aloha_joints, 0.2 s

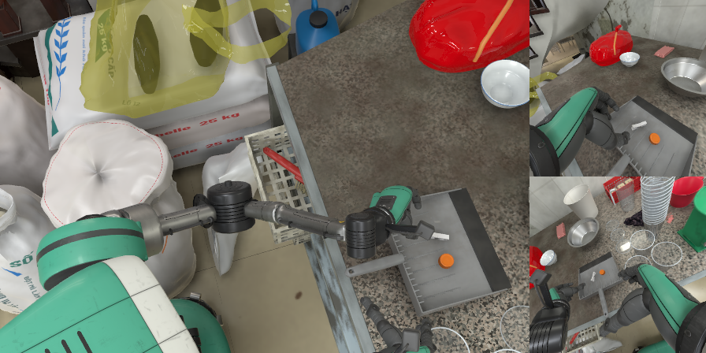R joints 98 39 -47 109 70 -93 118, 577 -53 1037, 15 77 -62, 75 -49 -44, 96, tips 15 -12 123, 21 106 124, 4 106 125, -13 107 122, -28 104 102. L joints 78 13 -37 89 3 -107 98, 707 124 917, 45 -24 -86, -46 -89 0, 29, tips 15 -16 124, 15 -77 125, 6 -43 74, -10 -40 66, -22 -39 60. Torso joints 115. Camera 375 -148 2001, 6 38 -92, 96 -28 -5
[1.364, 0.220, -0.646, 1.545, 0.058, -1.861, 1.704, 0.31, 0.015, -0.016, 0.124, 0.015, -0.077, 0.125, 0.006, -0.043, 0.074, -0.010, -0.040, 0.066, -0.022, -0.039, 0.060, 1.714, 0.681, -0.819, 1.899, 1.230, -1.628, 2.065, 1.00, 0.015, -0.012, 0.123, 0.021, 0.106, 0.124, 0.004, 0.106, 0.125, -0.013, 0.107, 0.122, -0.028, 0.104, 0.102, 0.115]

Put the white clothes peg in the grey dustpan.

done
